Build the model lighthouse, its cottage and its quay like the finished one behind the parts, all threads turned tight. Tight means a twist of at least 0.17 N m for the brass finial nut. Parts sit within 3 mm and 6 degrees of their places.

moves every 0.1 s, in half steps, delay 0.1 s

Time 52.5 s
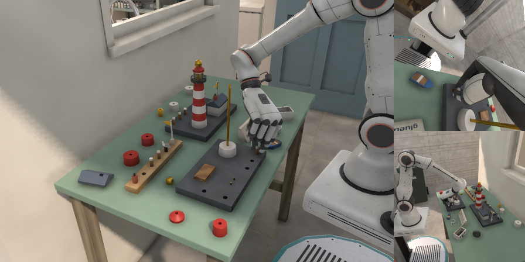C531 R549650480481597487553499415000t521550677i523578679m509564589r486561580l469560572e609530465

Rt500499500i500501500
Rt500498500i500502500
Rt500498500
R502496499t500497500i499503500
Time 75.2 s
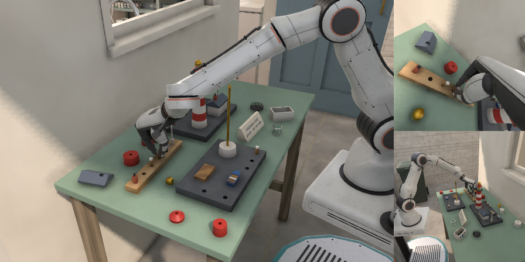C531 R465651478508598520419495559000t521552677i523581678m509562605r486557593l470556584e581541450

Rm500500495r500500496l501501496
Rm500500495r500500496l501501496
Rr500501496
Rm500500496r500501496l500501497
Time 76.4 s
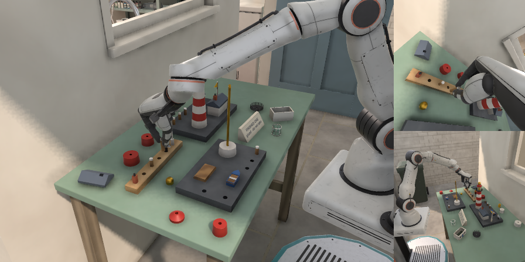C531 R472633468510598518428495569000t522553677i523581678m509563591r486560580l469559572e589536447

R575468428500536497500
R588476439500536497500
R598482448500536497500
R606494466499536496500
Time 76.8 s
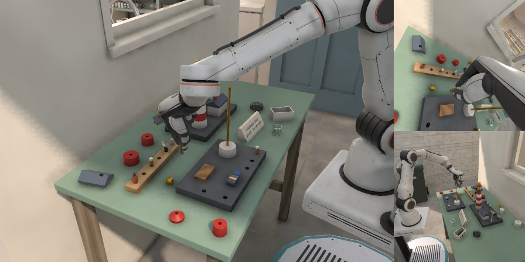C531 R489626453513598515449493586000t522553677i523581678m509564590r486560580l469560572e596533442

R607504483499536496500
R610512501499538496500
R611520517499538496500
R607528534499538496500
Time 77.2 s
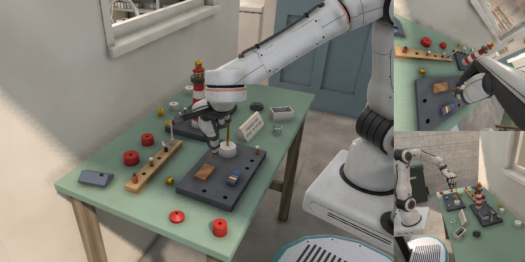C531 R512628450516598510473494596000t522553677i523581678m509564590r486560580l468560572e606530442

R599534543500536494500
R586542544500528494500
R574550542502520496500
R549552529500510497500
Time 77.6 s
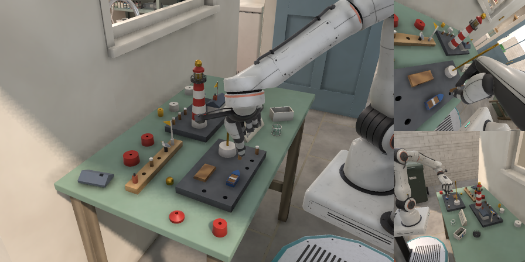C531 R532636458520598506496495600000t522553677i523581678m509564590r486560580l468560572e614528446

R526544514
R510526505
hold
hold
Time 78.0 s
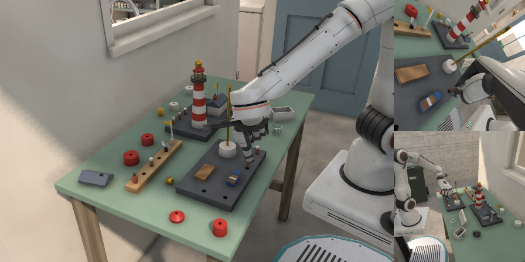C531 R537644460521598505498495600000t522553677i523581678m509564590r486560580l468560572e615528446

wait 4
R500500503
hold
hold
hold
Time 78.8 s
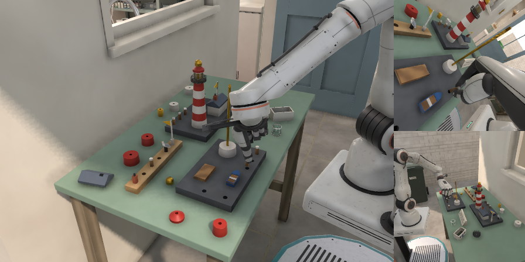C531 R537644461521598505498495600000t522553677i523581678m509564590r486560580l468560572e614528446

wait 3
R503502500
R504506499
R504508499
R503510500
R503510500
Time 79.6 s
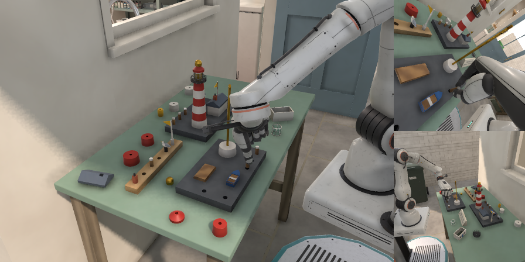C531 R537645460521598505498495600000t522553677i523581678m509564590r486560580l468560572e614528446

R501510502
R501510502
R503510503
R503510500
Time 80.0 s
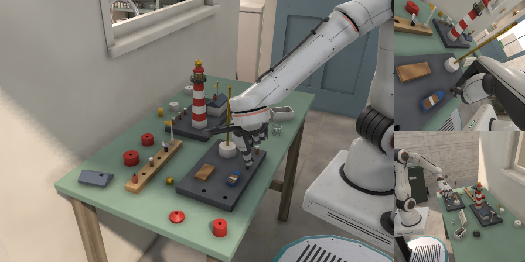C531 R537648460521598505498495600000t522553677i523581678m509564590r486560580l468560572e612528445

R503510500
R501510502
R501506502
R501502502
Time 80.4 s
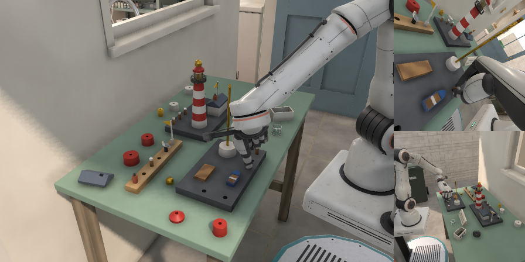C531 R537650460521598505498495600000t522553677i523581678m509564590r486560580l468560572e611528445

hold
hold
Rt500506498i501493498
Rt500501500i500498500
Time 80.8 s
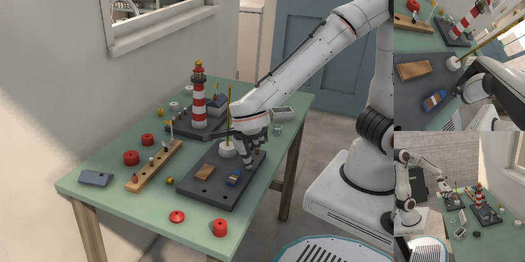C531 R537650460521598505498495600000t522553677i523581678m509564590r486560580l468560572e611529445

R501498502t500499500i500501500
Rt501499500i500501500
Rt501498500i500502500
R503496500t500498500i499503500
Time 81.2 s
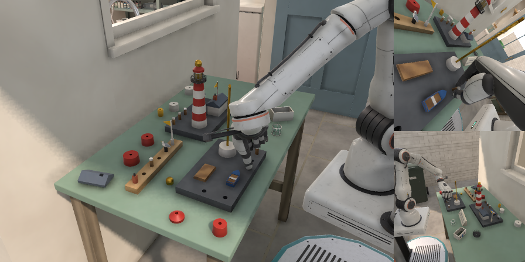C531 R537650460521598505498495600001t522551677i522582679m509564590r486560580l468560572e611529445

R503486500t500493499i499507499m500500503r500499502l500499502
R501472502m500498509r501496505l501497507
R501466502t500495500m500499506r500498508l501498505
R501468502i500501500m500497507r500499505l501498507
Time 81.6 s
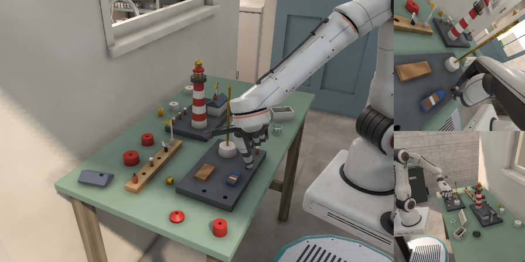C531 R537647460521598505498495600009t522546676i522588678m509563593r486558582l468558575e613528445

R501480502m500498506r500500503l501499506
Rr500500503l501498504
Rm499500503r500500503l501500502
Rm499501503r500500503l501500502
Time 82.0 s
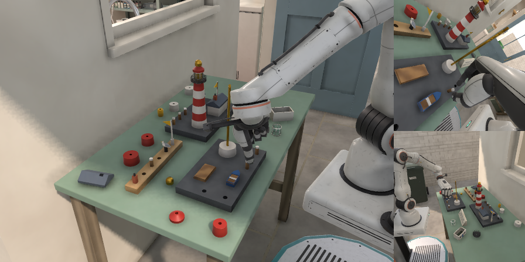C531 R537643460521598505498495600010t522543677i522590678m510560602r486557588l469556583e615528446

R500496500t499497500i499503500r500500503
R492482494501502502500t499491500i499508500m500501502r500500503
R478468484t500492500
R458466470500502503500m500500501
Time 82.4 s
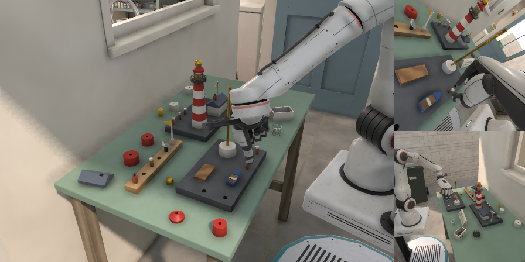C531 R536642460520598505499495600016t521540677i522593678m509561605r486557592l470556585e615528446

R439474458500502506500i500502500
R425484451500502506500
R418492452498504507500i500501500
R413496462498504510500
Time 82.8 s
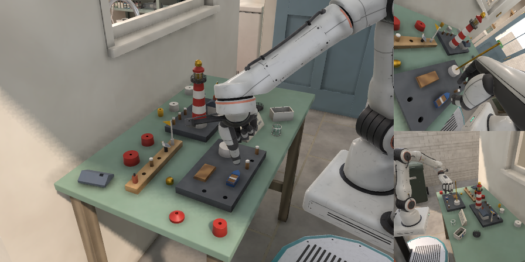C531 R523636451517598506501494600023t521535677i522597678m509561606r486557593l470556585e606530442

R410496473498504510500
R406498487498504510500
R401498499499504508500
R403500514499504511500
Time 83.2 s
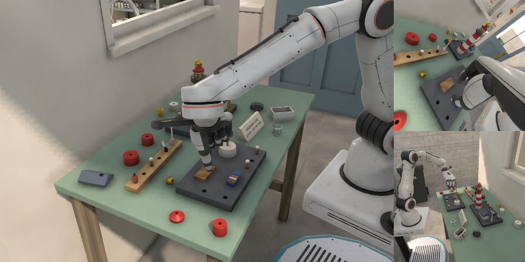C531 R503635444512599505504495600023t521535677i522598678m509561606r486557593l470556585e591536437

R406500527499504511500
R411498541499504511500
R413498553499504511500
R422500563499502511500
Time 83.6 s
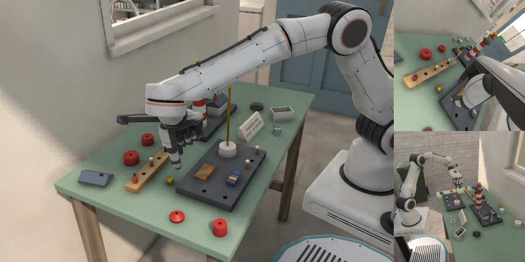C531 R482635449507600504508495600023t522535677i522598678m509561606r486557593l470556585e577545437

R429502571501502510500
R440512568501502507500
R451524559501502507500
R468532539
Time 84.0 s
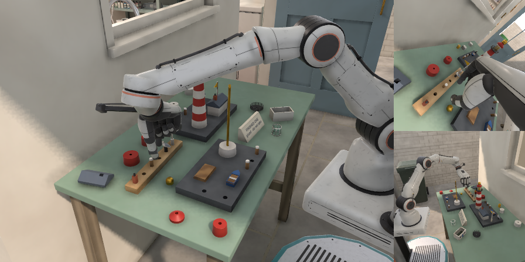C531 R466636463502600504510496599023t522535677i522598678m509561606r486557593l470556585e567553441

R484534522
R497520508
hold
hold
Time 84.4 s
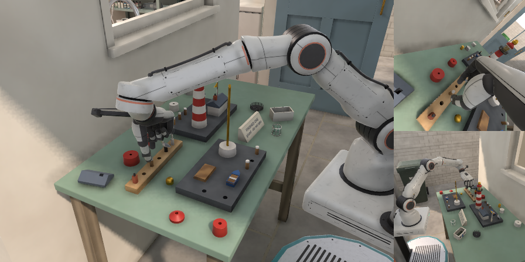C531 R461643468501600504511496599023t522535677i522598678m509561606r486557593l470556585e563557442

hold
hold
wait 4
R504498499
hold
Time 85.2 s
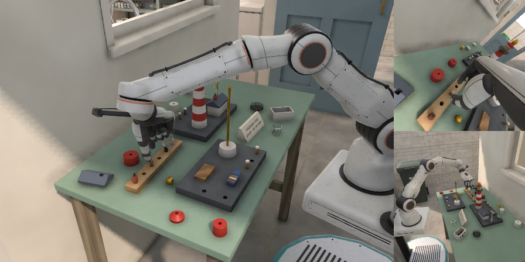C531 R461643468500600505511495599023t522535677i522598678m509561606r486557593l470556585e563557442

hold
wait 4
R503510500
R503524500
R503532500
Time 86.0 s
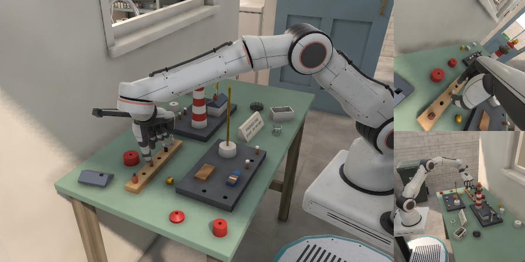C531 R461644468500600505511495599023t522535677i522598678m509561606r486557593l470556585e563557442

R503528500
R503520500
R503510500
hold
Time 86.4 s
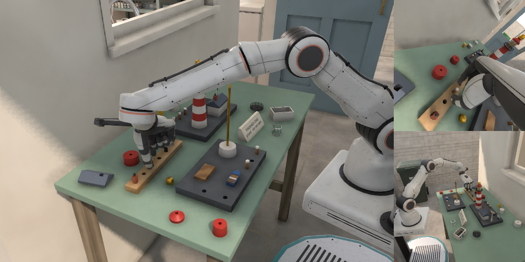C531 R461650468500600505511495599023t522535677i522598678m509561606r486557593l470556585e561559442

hold
R503498500
hold
Rt500503500i500498500
Rt500506500i500495500
hold
Rt500505500i500495500
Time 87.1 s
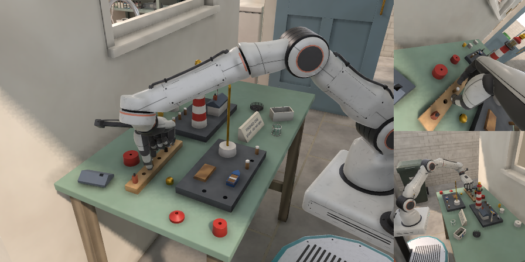C531 R461651468500600505511495599020t522538677i522596678m509561606r486557593l470556585e561559442

Rt500504500i500495500
Rt500504500i500495500
Rt500504500i500495500
Rt499504500i500495500
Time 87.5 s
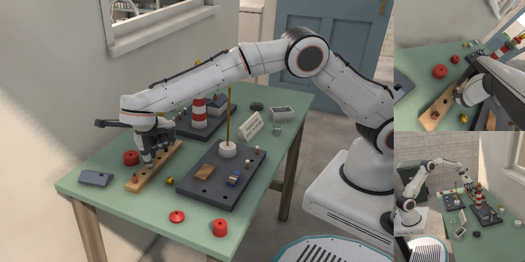C531 R461651468500600505511495599011t522544677i522590678m509561605r486557593l470556585e561559442

Rt499504500i500495500
Rt499505500i500494500
Rt500505500i500494500
Rt500505500i500494500
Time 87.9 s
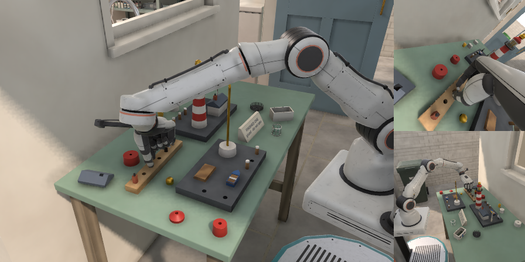C531 R461651468500600505511495599003t521549677i522584678m509561605r486557593l470556585e561559442

Rt500502500
Rt501504498i501496498m500500499l500500499
Rt501508497i501492497m500500496r500500497l500500497
Rt501511496i502490496m500499495r500500496l501500496
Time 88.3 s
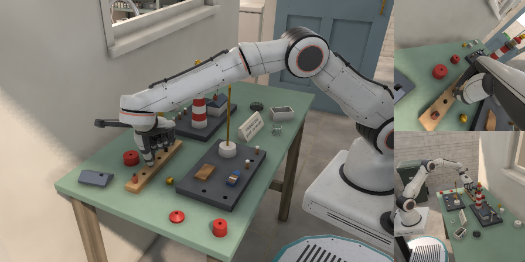C531 R461651468500600505511495599000t521550677i523580679m509561605r486557593l470556585e561559442

Rt501510497m500500495r500500496l501501496
Rm500500495r500500496l501501496
Rm500500495r500500496l501501496
Rm500500496r500501496
